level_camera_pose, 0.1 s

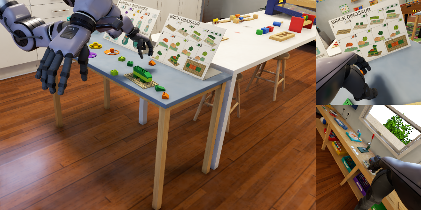R -195 331 683, -9 99 -11, -34 -13 -93, 96, tips 15 -12 123, 26 105 124, 5 106 125, -16 106 122, -40 102 103. L -30 583 1611, 24 95 -20, -65 0 -76, 52, tips 15 -13 124, 24 -80 125, 5 -80 125, -11 -41 65, -27 -38 59. Base. Camera 677, 3 49 87, 100 -6 0
R451583421491599489466487407096t500500500i500500500m500500500r500500500l500500500 L493646653524595480435500424052t500500500i500500500m500500500r500500500l500500500 B500500500

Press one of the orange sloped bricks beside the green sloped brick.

L496648664523596484441500419052m500501500r500501501
